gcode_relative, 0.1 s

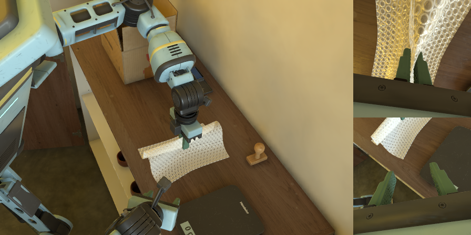R 500 92 943, -3 77 -64, 100 4 0, 60. L 470 353 852, -1 0 -100, 76 -65 -1, 7. Camera 699 -421 1840, -21 64 -73, 94 34 2

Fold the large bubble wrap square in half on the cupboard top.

T2 G91 G1 X-0.5 Y0.6 Z14.1
